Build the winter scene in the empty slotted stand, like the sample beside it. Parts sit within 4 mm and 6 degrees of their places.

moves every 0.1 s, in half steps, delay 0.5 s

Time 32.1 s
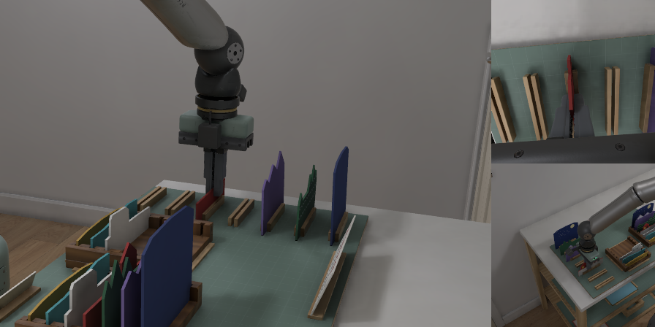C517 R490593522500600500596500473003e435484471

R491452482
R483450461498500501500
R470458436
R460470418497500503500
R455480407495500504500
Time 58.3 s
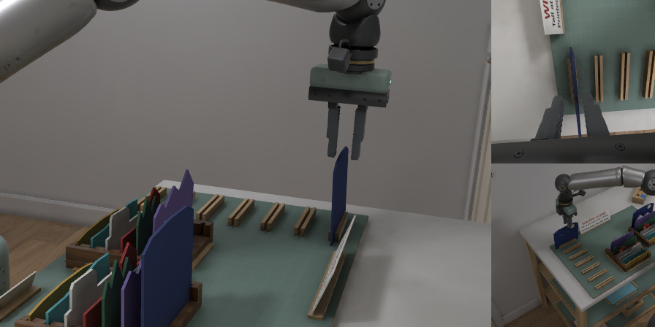C517 R538570501500600500404500527024e461503456

R500500500500500500487
R500500500
hold
hold
R500484500
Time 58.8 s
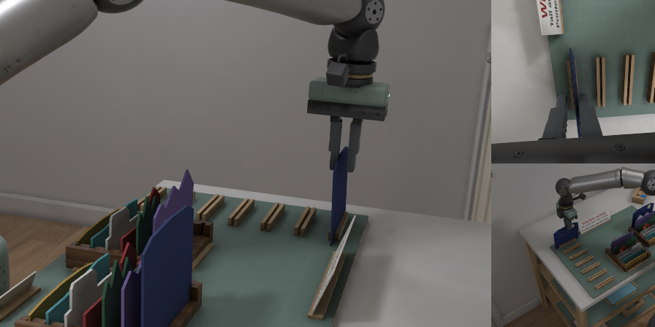C517 R538574501500600500404500527003e461504455

R498468499
R485456490
R467456478
R444460464502500499500
R427470454
R419478448502500499500
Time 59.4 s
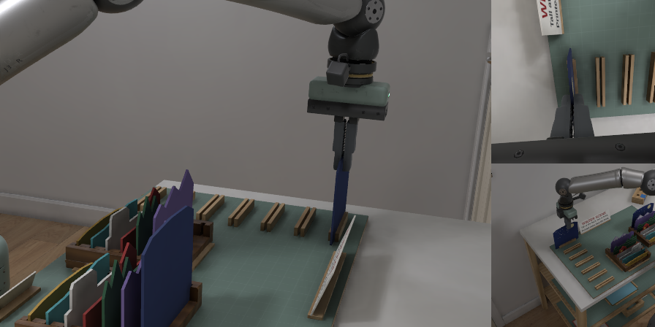C517 R538571501500600500404500527002e460503455

R419484448504500499500
R416488447
R416494445502500501500
R416498447502500501500
R418498446502500501500
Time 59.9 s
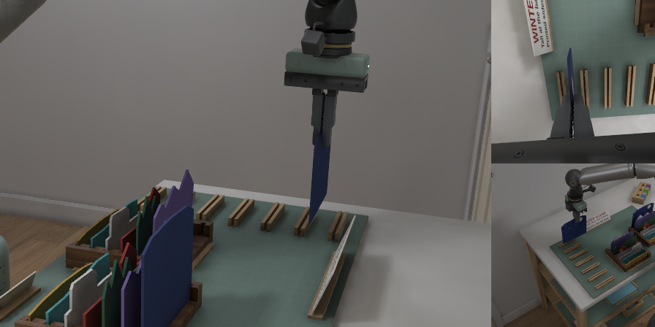C517 R522561491501600501404501527002e445486445

R418500446502500499500
R418504446502500499500
R427506454502500501500
R442508462502500501500
R466514476
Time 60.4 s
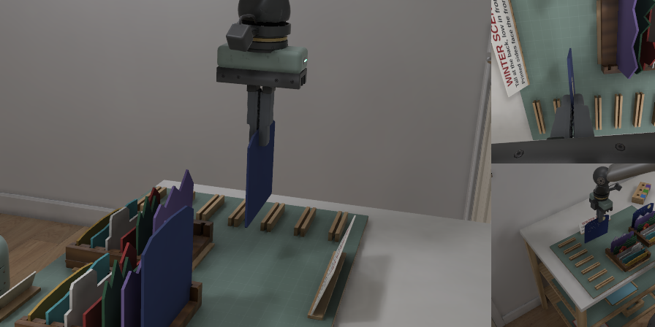C517 R502559477502600504404500527002e420471439

R487518489
R497512497
hold
hold
hold
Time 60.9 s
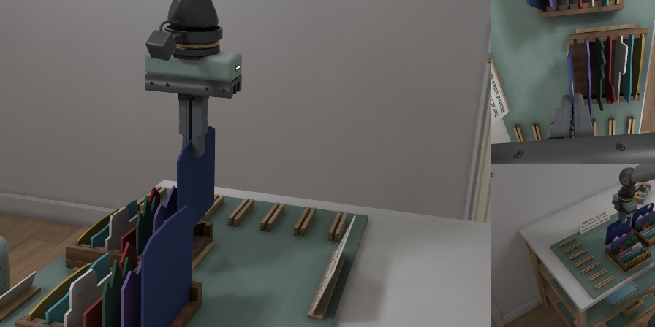C517 R483561465502600506404500527002e401465442

R501502502
R503504503
R503506503
R501508502
R500510500
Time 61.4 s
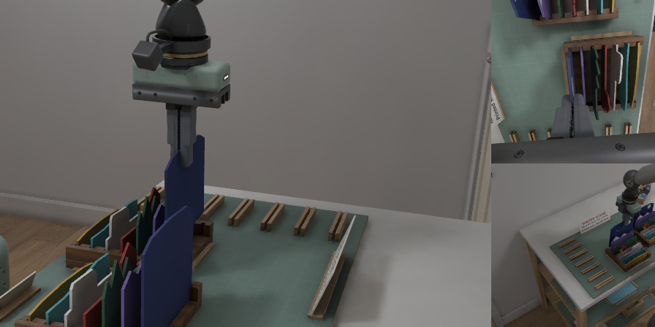C517 R482563464502600506404500527002e401466442

R499510498
R499508496
R499508498
R501510502498500501500
R501510504494500502500
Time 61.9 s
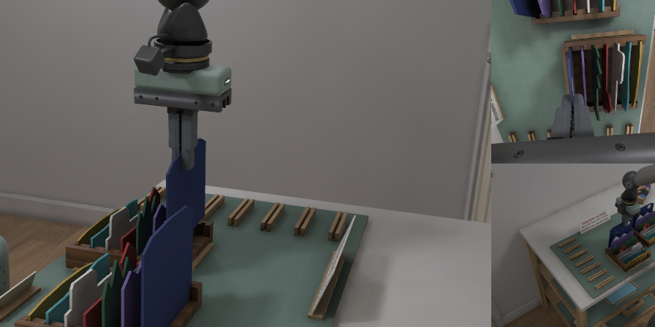C517 R482565465502600506404500527002e403466441

R504508505494500502500
R504508505494500502500
R504508505494500502500
R503508503
R502506501499500502500
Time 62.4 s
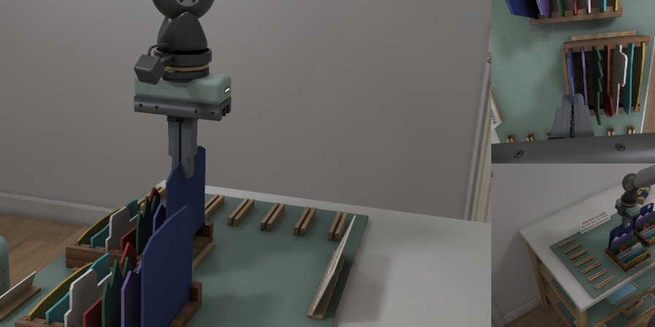C517 R482568465501600505404500527002e404466441

hold
R500502500
R500502500499500498500
hold
R500500500500500500510
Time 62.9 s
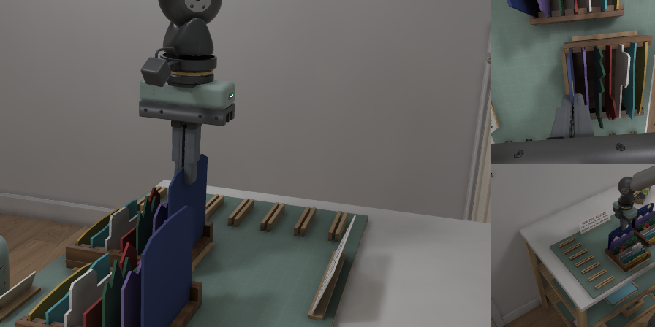C517 R483570466499600501404499527002e408467440

hold
hold
hold
hold
R500490500
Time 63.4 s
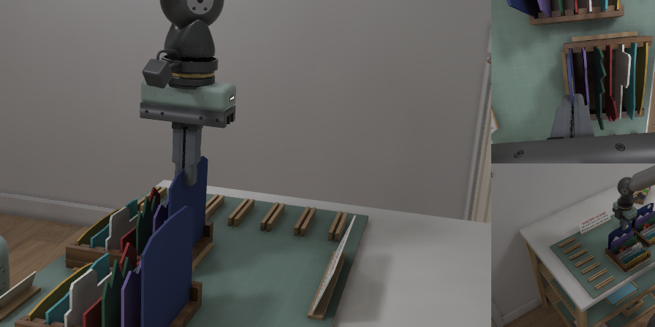C517 R483570466499600500404499527010e409467440

R500474500
R500448500
R500426500500500500533
R500414500
R500412500500500500540
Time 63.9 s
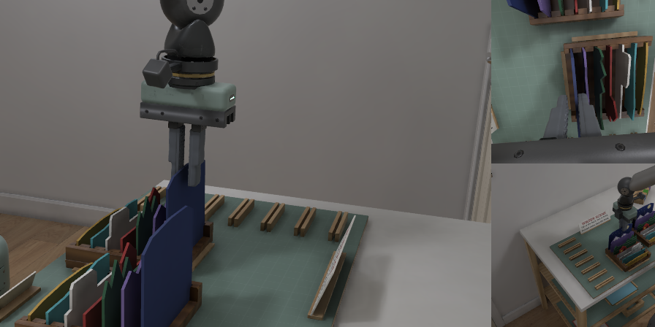C517 R483569466499600500404499527012e408467440

R500426500500500500529
R500450500
R500476500
R500492500
hold
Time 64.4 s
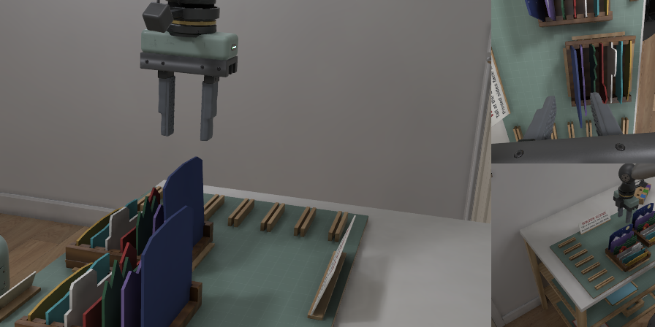C517 R483547466499600500404499527066e399465443

hold
hold
hold
hold
hold
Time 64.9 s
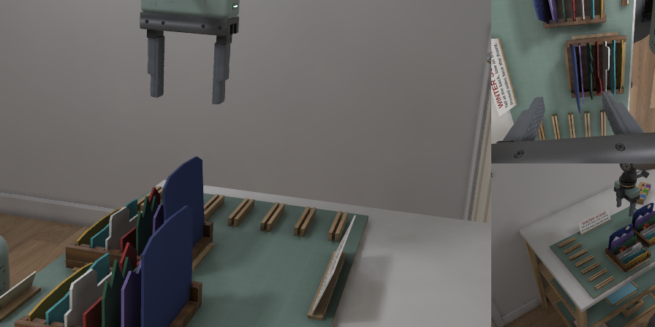C517 R483542466499600501404499527071e397465444

hold
hold
hold
hold
hold
